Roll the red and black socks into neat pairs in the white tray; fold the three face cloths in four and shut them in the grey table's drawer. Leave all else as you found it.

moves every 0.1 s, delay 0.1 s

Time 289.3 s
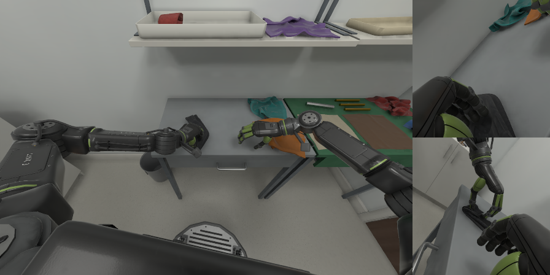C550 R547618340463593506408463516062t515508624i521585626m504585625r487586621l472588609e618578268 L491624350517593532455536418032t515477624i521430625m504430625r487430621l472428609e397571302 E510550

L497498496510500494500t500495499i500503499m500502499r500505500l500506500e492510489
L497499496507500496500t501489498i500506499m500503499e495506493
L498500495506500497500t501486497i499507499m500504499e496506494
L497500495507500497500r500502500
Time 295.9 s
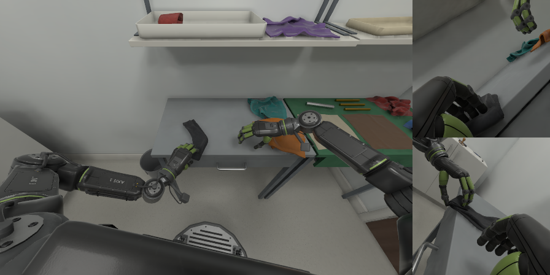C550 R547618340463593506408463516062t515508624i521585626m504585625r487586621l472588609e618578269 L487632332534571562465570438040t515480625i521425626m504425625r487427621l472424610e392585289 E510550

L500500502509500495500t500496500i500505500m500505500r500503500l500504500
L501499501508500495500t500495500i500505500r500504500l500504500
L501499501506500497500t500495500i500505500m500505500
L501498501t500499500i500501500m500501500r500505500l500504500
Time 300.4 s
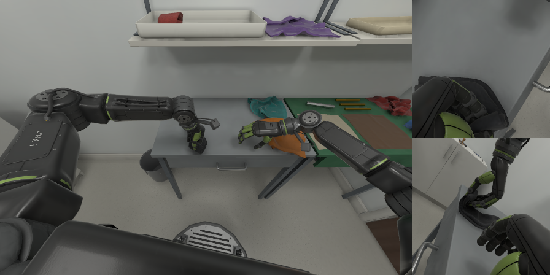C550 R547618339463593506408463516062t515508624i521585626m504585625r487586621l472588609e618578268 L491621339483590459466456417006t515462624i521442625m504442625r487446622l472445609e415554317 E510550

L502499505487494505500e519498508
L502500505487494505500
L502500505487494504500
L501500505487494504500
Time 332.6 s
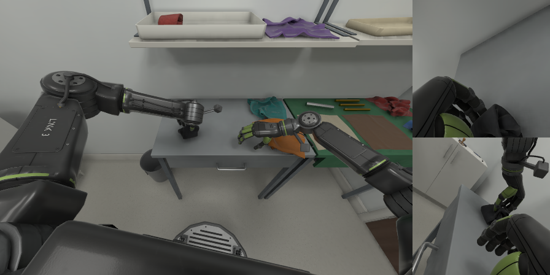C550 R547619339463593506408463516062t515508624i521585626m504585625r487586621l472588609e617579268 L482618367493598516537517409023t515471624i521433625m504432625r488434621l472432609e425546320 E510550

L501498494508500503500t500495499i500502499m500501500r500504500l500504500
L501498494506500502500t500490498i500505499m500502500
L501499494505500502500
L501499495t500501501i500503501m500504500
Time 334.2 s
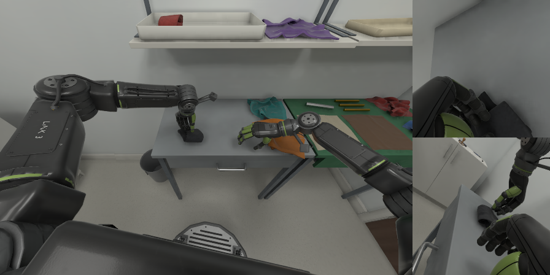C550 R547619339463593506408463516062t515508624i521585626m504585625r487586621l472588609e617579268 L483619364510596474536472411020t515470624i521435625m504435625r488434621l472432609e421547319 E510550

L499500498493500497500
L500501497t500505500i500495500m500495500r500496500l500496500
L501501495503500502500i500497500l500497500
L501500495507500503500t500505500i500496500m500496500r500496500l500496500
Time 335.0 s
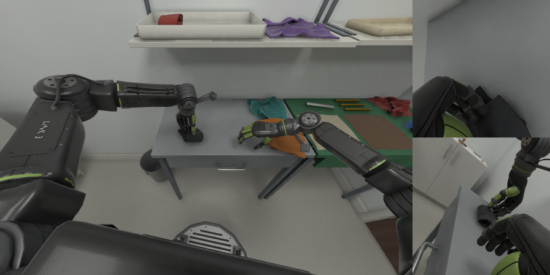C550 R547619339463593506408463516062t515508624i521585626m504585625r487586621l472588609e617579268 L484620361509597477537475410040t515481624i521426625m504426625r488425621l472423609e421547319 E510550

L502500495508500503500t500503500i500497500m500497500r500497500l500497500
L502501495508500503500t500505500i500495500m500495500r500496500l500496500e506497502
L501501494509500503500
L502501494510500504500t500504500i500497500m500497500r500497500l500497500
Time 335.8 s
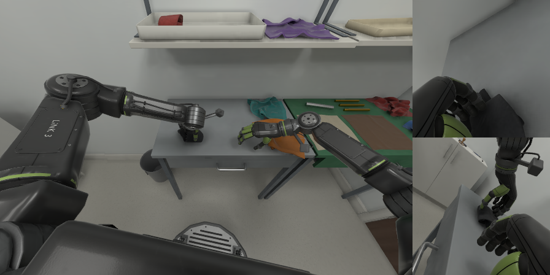C550 R547619339463593506408463516062t515508624i521585626m504585625r487586621l472588609e617579268 L485623359497600507537507408055t515488624i521418625m504418625r487418621l472416609e426548321 E510550

L501505496515500506500e519505505
L501505496514500506500t500503500i500497500m500497500r500497500
L501505497513500505500r500498500l500498500
L500506497511500504500t500499500i500501500m500501500r500501500l500501500
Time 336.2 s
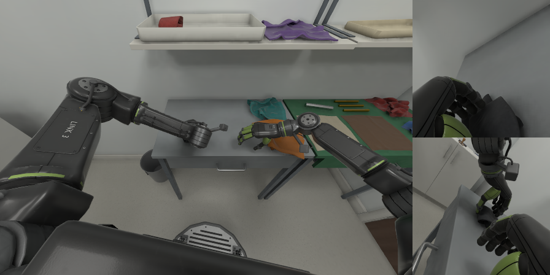C550 R547620339463593506409463516062t515508624i521585626m504585625r487586621l472588609e617579268 L486627358488595528536531412061t515491624i521415625m504415625r487415621l472413609e434552323 E510550

L499502499508500503500
L498500500504500502500t500495500m500501500r500506500l501506500
L498500501502500501500t501491500i500504500m500502500l500505500
L498500502502500501500t500490500i500505500m500502500r500505500l500505500
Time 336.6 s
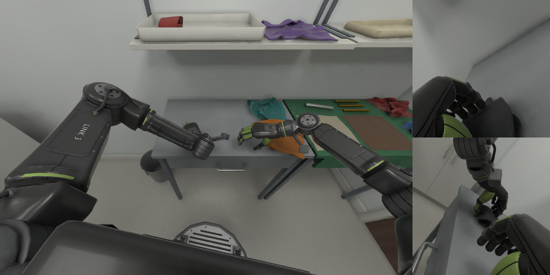C550 R547620339463593506409463516062t515508624i521585626m504585625r487586621l472588609e617579268 L485627359484591537534541415057t515488624i521417625m504416625r487418621l473416610e436554323 E510550

L499500502503500501500t500492500i500505500m500503500r500503500l500503500
L499500502503500501500t500493499i500505500m500504500r500504500l500504500
L498500501503500501500t500494499i500505500m500505500r500505500l500504500
L498499501503500501500t500495499i500505499m500505499r500505500l500505500
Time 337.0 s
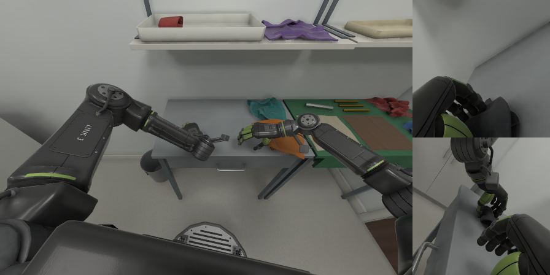C550 R547620339463593506408463516062t515508624i521585626m504585625r487586621l472588609e617579268 L485628360483590541534544417042t515478624i521423625m504420625r487423621l472422610e437555323 E510550

L498500501503500501500t500495499i500504499m500505499r500505500l500504500
L498500501503500501500i500504500m500504500r500504500l500504500
L499500501503500501500t500497500
L499500500503500501500t500497500i500503500m500502500r500502500l500503500
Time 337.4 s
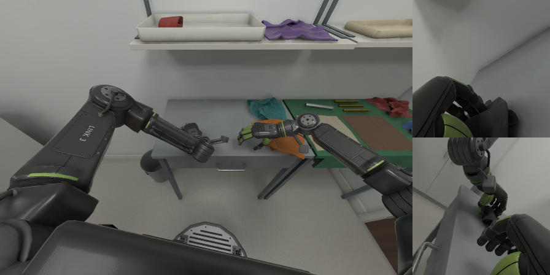C550 R547620339463593506408463516062t515508624i521585626m504585625r487586621l472588609e617579268 L484628361481587545533549419031t516473623i521428625m504426625r487429621l472427610e438556323 E510550

Lt500497500i500503500m500503500r500503500l500503500
Lt500497500m500503500r500503500l500503500
Lt500499500r500503500
Lt500501501m500502500r500503500l500503500
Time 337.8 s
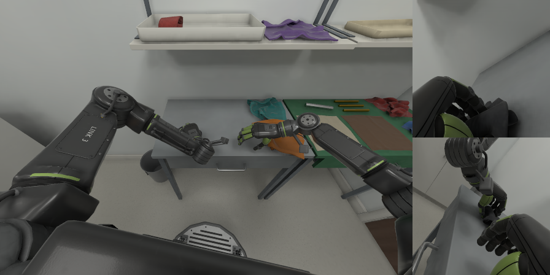C550 R547620339463593506408463516062t515508624i521585626m504585625r487586621l472588609e617579268 L484628361481586547532550420026t516471623i521431625m504429625r488433621l472431610e439557323 E510550

hold
Lt500502501r500502500
Lm500501500l500502500
L499499500r500501500
L499498501495500498500r500501500
L498496503489499496500
L497494503486500494500
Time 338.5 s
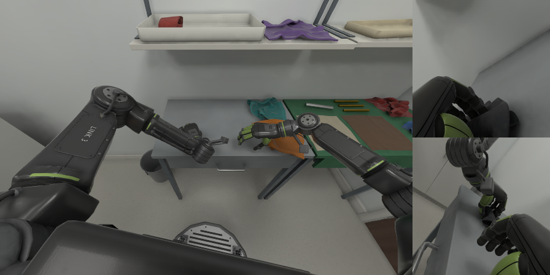C550 R547620339463593506409463516062t515508624i521585626m504585625r487586621l472588609e617579268 L484628361482589542533546418027t516473624i521431625m504430625r488436621l472434610e436555323 E510550

L497494503485500494500
L497494503485500494500
L498495504485500494500
L497495504486500494500e486491496
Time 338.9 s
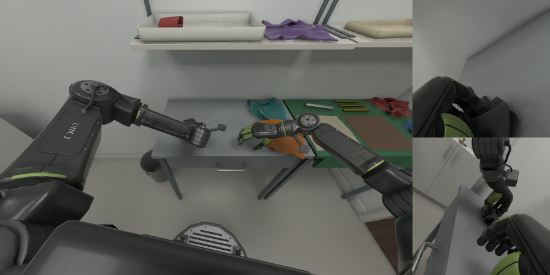C550 R547620339463593506408463516062t515508624i521585626m504585625r487586621l472588609e617579268 L484626362490597521537523410027t516473624i521431625m504430625r488436621l472434610e428551321 E510550

Re499501501 L497495504486500493500e488491496
L497495504485500493500t500501500
L497496505485500494500
L497497505486500494500
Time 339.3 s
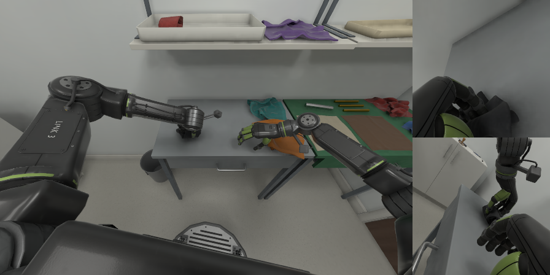C550 R547620339463593506408463516062t515508624i521585626m504585625r487586621l472588609e617580268 L483625363500600499538499407028t515473624i521431625m504430625r488436621l472434610e423548320 E510550

L496497505486500494500
L496497506485500494500
L496497506485500494500
L496498506486500494500
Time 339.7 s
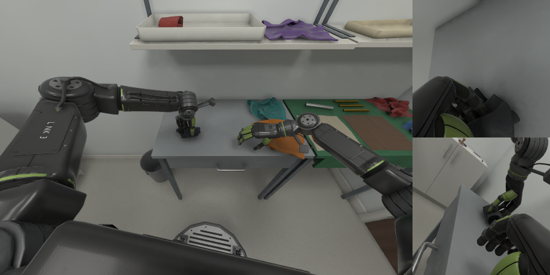C550 R547620339463593506408463516062t515508624i521585626m504585625r487586621l472588609e617579268 L482624365509597477537475410028t515474624i521431625m504431625r488436621l472434610e421549319 E510550

L496498507486500494500
L496499506486500494500
L496500506486500494500
L496500506486500494500
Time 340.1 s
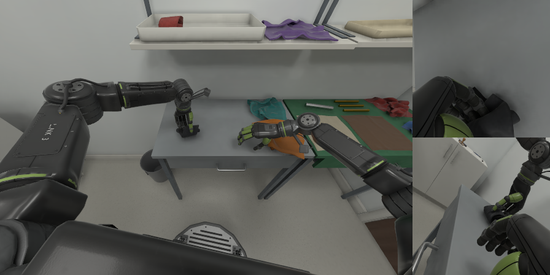C550 R547620339463593506408463516062t515508624i521585626m504585625r487586621l472588609e617579268 L481624368517589457534454418028t515474624i521431625m504431625r488436621l472434610e423552320 E510550

L496500505486500494500
L496500505486500494500
L497501505486500494500
L497501506485500494500
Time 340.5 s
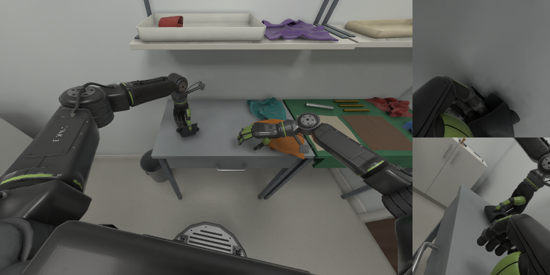C550 R547620339463593506408463516062t515508624i521585626m504585625r487586621l472588609e617579268 L480624370526573437528432432028t515474624i521431625m504431625r488436621l472434610e429557321 E510550

L497502505486500495500
L498500502491500496500
L498499500
hold
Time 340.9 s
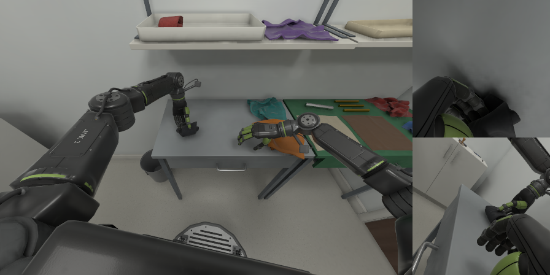C550 R547620339463593506408463516062t515508624i521585626m504585625r487586621l472588609e617579268 L479624371530562427523421443028t515474624i521431625m504431625r488436621l472434610e439560322 E510550

hold
hold
hold
hold
L499499501504500502500
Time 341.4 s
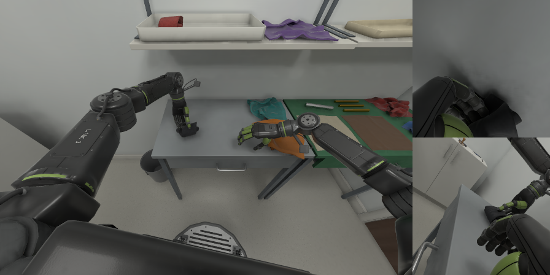C550 R547620339463593506408463516062t515508624i521585626m504585625r487586621l472588609e617579268 L479624371530562427523422443028t515474624i521431625m504431625r488436621l472434610e439560323 E510550

L497499504508500504500
L496498506509500504500
L496498506509500503500e493492501
L497499506509500503500
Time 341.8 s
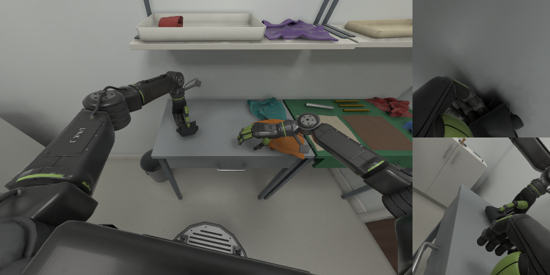C550 R547620339463593506408463516062t515508624i521585626m504585625r487586621l472588609e617579268 L478624374526572435527430433028t515474624i521431625m504431625r488436621l472434610e435558322 E510550

L497498506509500503500
L497497506509500504500t500501500i500499500r500498500l500498500
L496497506510500504500t500503500i500498500m500499500r500495500l500495500
L497497505511500504500t500504500m500498500r500493500l500493500
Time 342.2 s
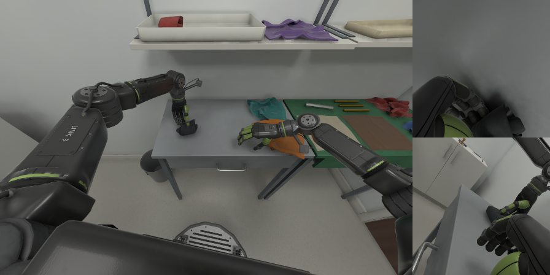C550 R547620339463593506408463516062t515508624i521585626m504585625r487586621l472588609e617579268 L476624378521581446531442424030t515475624i521431625m504430625r488434621l472432610e431555322 E510550

L498497504510500504500i500498500r500494500l500494500
L498498502
L499498501502500501500
hold
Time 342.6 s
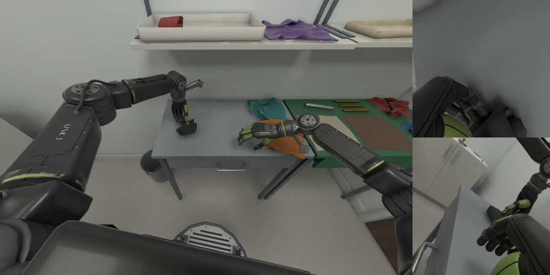C550 R547620339463593506408463516062t515508624i521585626m504585625r487586621l472588609e617580268 L476624380518587454533450420034t515478624i521429625m504429625r487428621l472426610e429553321 E510550

L500499499
hold
L499498498503500501500t500497500r500505500l501505500
L498496498509499504500t500492499i500503500m500501500
L497494498513499505500t500498500i499500500m500500501
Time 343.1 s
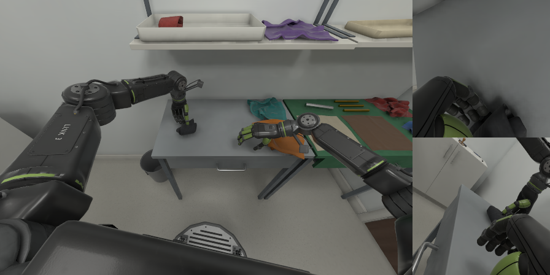C550 R547620339463593506408463516062t515508624i521585626m504585625r487586621l472588609e617579268 L475623380516590460534457417031t515475624i521429625m504429625r487432621l473430610e426552321 E510550

L498494498514499506500t500495499i500502500m500501500r500502500l500502500
L498495498515499506500t500501500i500501500r500502500l500502500e492489497
L499496497515499506500t500496499i500503499m500501499e495489498
L498495497515499506500t500501500i500499500
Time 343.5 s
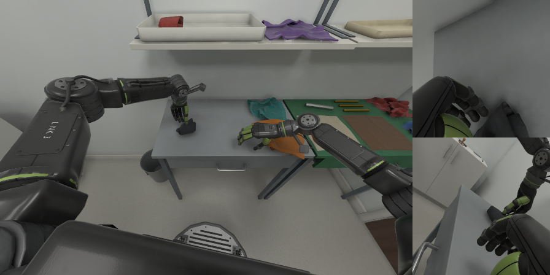C550 R547620339463593506408463516062t515508624i521585626m504585625r487586621l472588609e617579268 L474622380508598481539479410027t515472624i521431625m504430625r488434621l473432610e422547319 E510550

L498495496515499507500t500497500i500501500m500501500
L499496496514499507500t500495499i500502500m500502500
L499496497514499506500
L500496497514500506500t500505501i500500501r500496500l500496500
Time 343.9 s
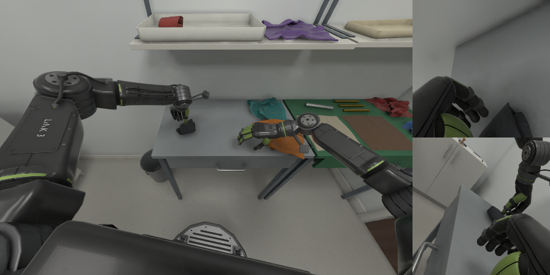C550 R547620339463593506408463516062t515508624i521585626m504585625r487586621l472588609e617580268 L473620380498600502541503409021t515468623i521433625m504431625r488435621l473433610e421545319 E510550

L500497496515500507500m500500501
L501497495513500506500t500503501i500499500r500502500l500502500
L502497493510500505500t500494499i500503499m500501500r500505500e509499503
L503497493508500503500t500499500i500502500m500501500r500506500l500506500
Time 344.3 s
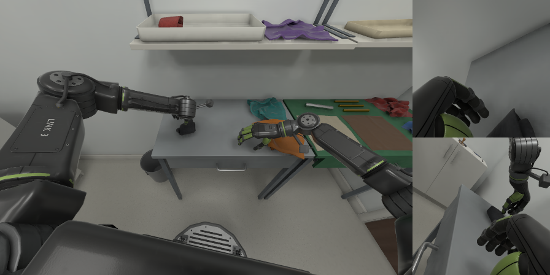C550 R547620339463593506408463516062t515508624i521585626m504585625r487586621l472588609e617579268 L473619379491598520540522411026t515473624i521432625m504431626r487433622l473431610e424545320 E510550

L503497493506500502500t500497500i500503500
L502499492501499501500t500500501m500503500r500501500l500501500
L502498494496499499500t500499500i500501500m500501500r500501500l500501500
L502498496492500496500t500494498i500503499m500502499r500502500l500502500
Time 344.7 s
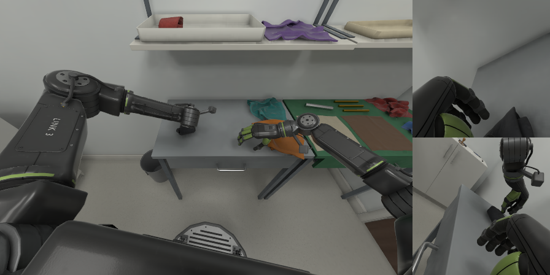C550 R547621339463593506408463516062t515508624i521585626m504585625r487586621l472588609e617580268 L475619376488596525539528412020t515469624i521435625m504434625r488438621l473436610e425545320 E510550

L500499498488500494500t500499500i501500500m500501500r500499500l500499500
L499499500486500494500t500496500i500502500
L499499501485500493500t500495499i500503500m500502500
L499500501485500493500t500501500i499500500m500501500r500499500
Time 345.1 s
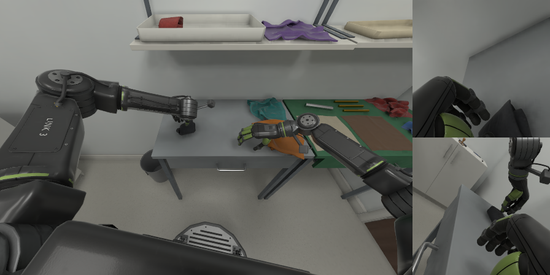C550 R547621339463593506408463516062t515508624i521585626m504585625r487586621l472588609e617580268 L475619376496600507541509409015t515466624i521437625m504435625r488437621l473435610e422545319 E510550

L499501501485500493500t500505501i500499500m500501500
L498501501486500493500t499507501i500497500r500498500l500498500e500500500
L498501501486500493500
L499500500486500494500t500504500i500497500m500498500r500497500l500497500
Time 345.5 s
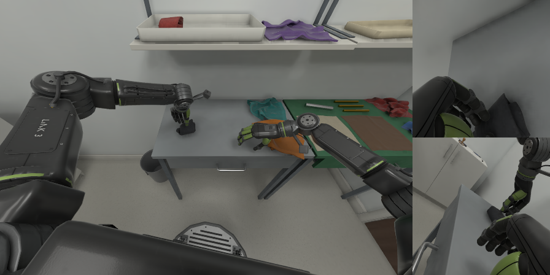C550 R547620339463593506408463516062t515508624i521585626m504585625r487586621l472588609e617580268 L475620375506599485541484410018t515469624i521436625m504436625r487436621l473434610e421545319 E510550

L499501500486500494500
L500502499488500494500t500504500i500496500m500496500r500496500l500496499
L501501498493500496500
L501500497t500504500i500496500m500495500r500496500l500496500
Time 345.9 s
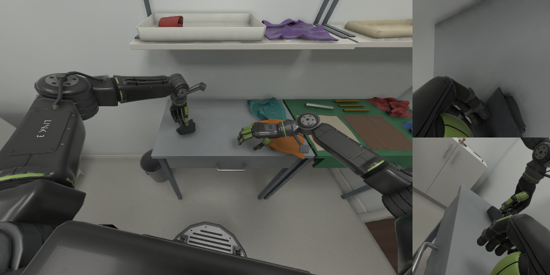C550 R547620339463593506408463516062t515508624i521585626m504585625r487586621l472588609e617579268 L476621375515593467538463415026t515473624i521433625m504433625r487432621l473430609e422547319 E510550

L501499496503501501500m500497500
L501500495506500503500t500505500i500496500m500495500r500496500l500496500
L502500495507500503500
L502500495506500503500t500505500i500496500m500496500r500495500l500495500
